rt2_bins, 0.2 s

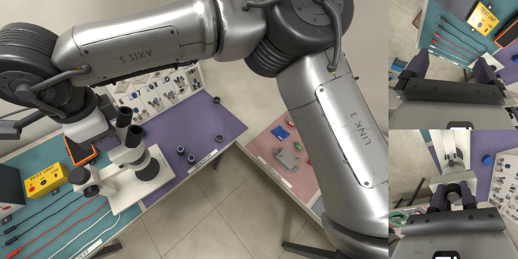R 445 77 286, 0 -1 -100, 99 16 0, 31. L 459 459 253, 0 0 -100, 56 -83 0, 94. Base. Camera 222 -29 575, 48 -22 -85, -42 -91 0

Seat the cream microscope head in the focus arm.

0 128 128 124 128 128 128 255 128 128 128 128 128 128 0 128 128 128
